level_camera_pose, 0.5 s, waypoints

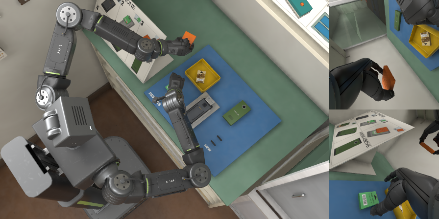R 15 1374 567, 2 96 29, 12 -29 95, 49, tips 12 -2 105, 13 81 106, 6 37 62, -8 34 55, -18 32 50. L 66 1195 674, 47 42 77, -85 0 52, 27, tips 12 -12 105, 13 -67 105, 6 -38 53, -9 -36 47, -18 -35 43. Base. Camera 1448, -2 95 31, 100 2 0
R504843392502596529512471595049t500500500i500500500m500500500r500500500l500500500 L517799419547542577415500552027t500500500i500500500m500500500r500500500l500500500 B500500500

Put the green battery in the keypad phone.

R505844391482592536546476585049 L517799419547542577415500552012t503480496i501519497r500501500
